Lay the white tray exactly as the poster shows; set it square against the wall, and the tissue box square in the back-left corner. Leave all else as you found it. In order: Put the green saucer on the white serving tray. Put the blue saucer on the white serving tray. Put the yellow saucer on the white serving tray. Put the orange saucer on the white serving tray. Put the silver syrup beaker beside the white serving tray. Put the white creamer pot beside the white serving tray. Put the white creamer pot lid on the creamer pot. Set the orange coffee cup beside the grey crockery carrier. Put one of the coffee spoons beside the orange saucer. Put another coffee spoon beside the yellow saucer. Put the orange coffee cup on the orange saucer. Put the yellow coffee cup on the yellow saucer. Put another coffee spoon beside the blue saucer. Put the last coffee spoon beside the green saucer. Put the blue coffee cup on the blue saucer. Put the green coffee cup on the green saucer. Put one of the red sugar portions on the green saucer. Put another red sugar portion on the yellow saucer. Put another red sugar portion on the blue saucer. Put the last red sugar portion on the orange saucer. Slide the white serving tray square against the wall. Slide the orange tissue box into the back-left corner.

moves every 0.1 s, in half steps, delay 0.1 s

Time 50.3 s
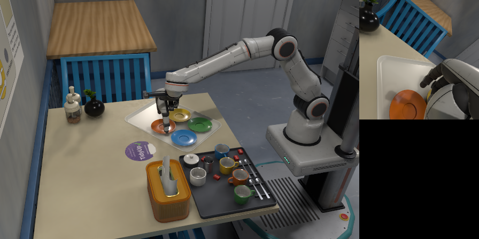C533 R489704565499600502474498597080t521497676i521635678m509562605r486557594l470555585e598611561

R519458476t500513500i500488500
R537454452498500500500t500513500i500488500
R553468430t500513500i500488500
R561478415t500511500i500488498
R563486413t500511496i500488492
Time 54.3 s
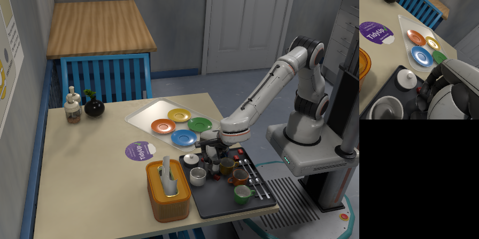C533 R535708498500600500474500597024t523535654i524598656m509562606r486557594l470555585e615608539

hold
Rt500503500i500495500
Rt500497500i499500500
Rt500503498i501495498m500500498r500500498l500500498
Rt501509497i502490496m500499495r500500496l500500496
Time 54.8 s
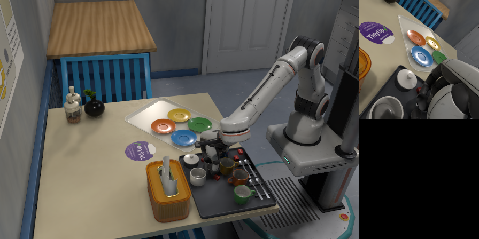C533 R535708498500600500474500597018t524538654i524593656m509562605r486557594l470555584e615608539

Rt501515495i502485494r500500496l501500496
R500494504m500500495r500500496l501501496
R499472508t501515495i502486494m500500495r500500496l501501496
R494448519t502515495m500500496r500501496
R483440542i503485494m500500496r500501496l500501497
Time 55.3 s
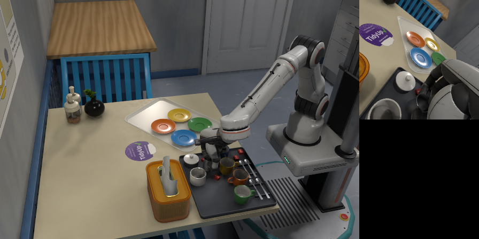C533 R534703499500600500474500597014t524541654i525591656m509561597r486557587l470556578e616607541

R469450566t502515494i503484493m500500496r500501496l500501497
R459466585t502517494i503483492m500500496r500501496l500501497
R454482596m500501496r500501496l500501497
R453492602502500502500t502516494r499501497
R453496602i503483493m500502498r499502498l500501498
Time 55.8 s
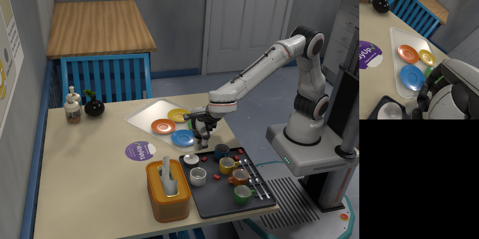C533 R523695521501600499474501597014t524541654i525591656m509562590r486558581l469558573e617603551

R453498602
R453498600t502515494i503484493r500502499
R451496602
R451496602t501514495
R453498600i502485493
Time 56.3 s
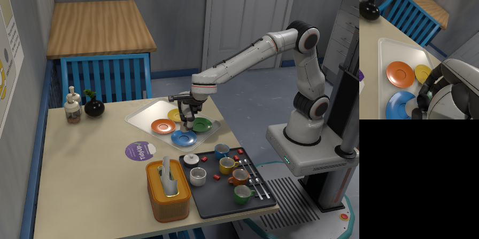C533 R510695549501600499474501597015t525541654i525591656m509564589r486561579l469559572e614602559

R453498600
R453498600
R451498600
R453500600
R453502600
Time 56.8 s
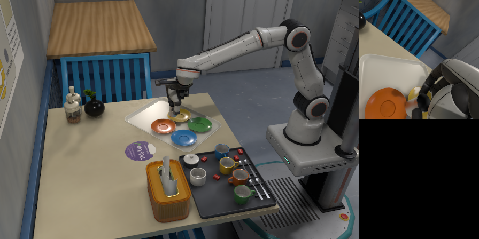C533 R497695576501600499474501597015t524541654i525591656m509564589r486561579l469559572e608604566

R451504600
R452508598
R454516594
R459524585
R470532558
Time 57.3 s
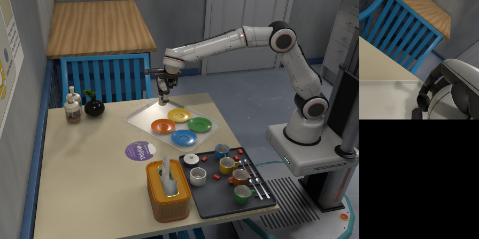C533 R485699601501600499474501597015t524541654i525591656m509564589r486561579l469559572e599609574

R485532528502500504500
R495522509
hold
hold
hold
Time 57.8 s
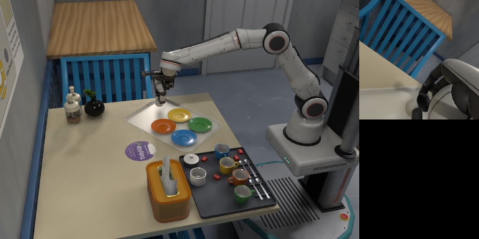C533 R482704605500600500474500597015t524541654i525591656m509564589r486561579l469559572e596611575

hold
hold
R502498498
hold
R502498498
hold
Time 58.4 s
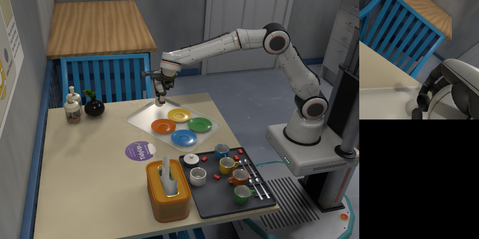C533 R482704605500600500474500597015t524541654i525591656m509564589r486561579l469559572e596611575

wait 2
R504508500
R504520498500502500500
R504522498
R502514498
R502506500
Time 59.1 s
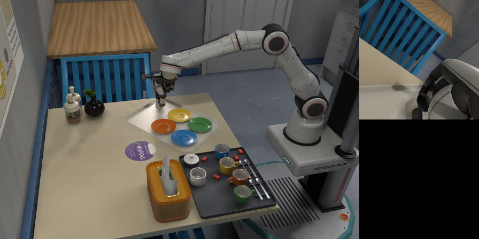C533 R483708604500600500475500597015t524541654i525591656m509564589r486561579l469559572e595611575

hold
hold
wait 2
R502496500t501510497i502489496
Rt500503499i500496499
R502494500t500499500i500501500
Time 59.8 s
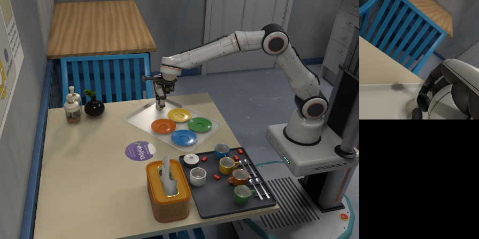C533 R483708604500600500475500597015t524541654i524591656m509564589r486561579l469559572e595611575

R502490500t500499500
R502470500t500499500i500501500
R503448494t500498500i500502500
R511438475t499494501i499506499m500499502r500499502l500499502
R517444454t498489507i498512505m500499508r500496504
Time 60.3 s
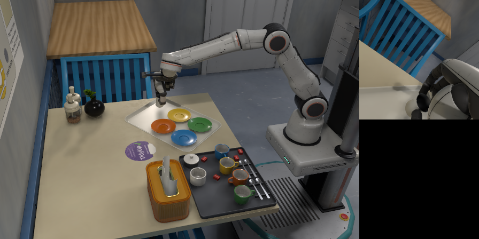C533 R483701603499600500475500597020t524538654i524594657m509564589r486561580l469559572e598609574

R526458429t495488515i498511514m500499508r500498508l500499506
R534472408t497491514m500500509r500499506l502496506
R537486395t497497507i499503507m500500508r500500504l501498507
R537496395t499499502i499502503r500500503l500501504
R537500397t498497501m500500503r500500503l500501504
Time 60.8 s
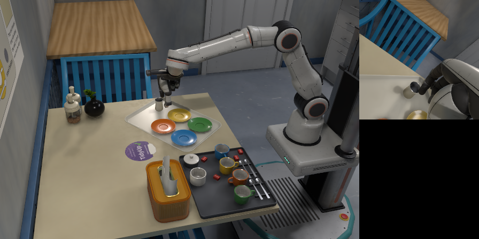C533 R491692581499600501475499597039t519524670i521608671m509562603r486558588l469555581e605605566

R539502395t502500500m500500502r500500503
R539500393r500500503
R539500397t502501500r500500503l501499501
R539502397
R539502395498498496500i500500499
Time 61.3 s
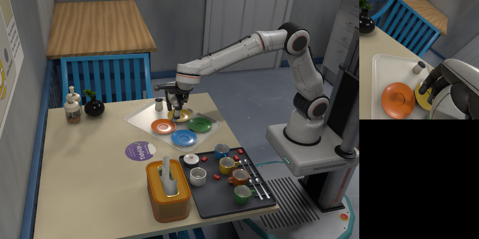C533 R501692553499600501475499597040t521524671i521609672m509562606r486557593l470555584e609605558

R537500393
R537500395
R537502395
R539502395
R539502397
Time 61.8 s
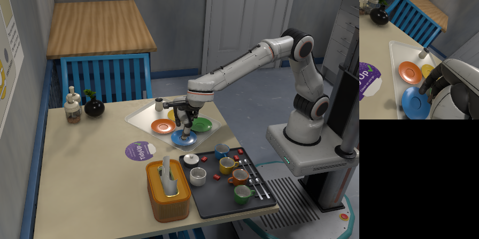C533 R510692524500600501474499597040t521524671i521609671m509562606r486557594l470555585e609608547

R537502397
R537504397
R537506397
R535510400
R534514404
